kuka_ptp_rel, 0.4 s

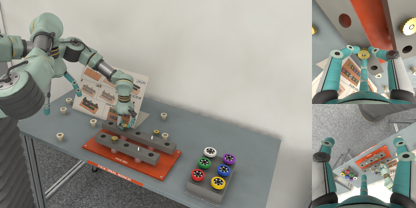R joints 103 11 -74 107 -119 130 143, 383 14 445, 0 0 -100, 0 100 0, 142, tips 0 -82 147, 71 41 147, -71 41 147. L joints 80 40 -110 61 -104 74 -113, 580 373 92, 0 0 -100, -40 -92 0, 24, tips 0 19 145, 18 -9 146, -17 -10 146. Torso joints 494. Base. Camera 705 -855 971, 2 86 -52, 100 2 6

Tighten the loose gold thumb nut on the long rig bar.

R: PTP_REL {A1 0.00, A2 -0.07, A3 -0.10, A4 -0.22, A5 -0.02, A6 -0.04, A7 -0.15}
L: PTP_REL {A1 -0.26, A2 -0.08, A3 0.29, A4 -0.45, A5 0.14, A6 0.12, A7 -1.90}
L: GRIP(30.2)
L: SET_thumb({thumb_x 0.0, thumb_y 12.7, thumb_z 4.4})
L: SET_index({index_x 15.7, index_y -8.1, index_z 6.3})
L: SET_middle({middle_x -15.4, middle_y -8.4, middle_z 6.4})
